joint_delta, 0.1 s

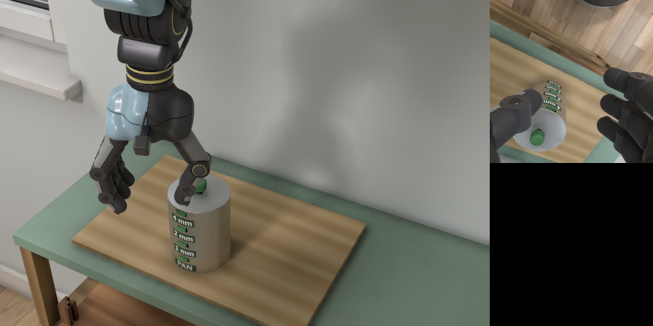R joints 23 16 39 123 -10 46 -105, 542 113 248, -4 4 -100, -61 79 5, 63, tips 0 -44 176, 30 42 178, 0 42 178, -30 42 178. Torso joints 549. Camera 69 -453 826, 62 52 -59, 65 -76 2

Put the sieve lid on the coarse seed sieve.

done
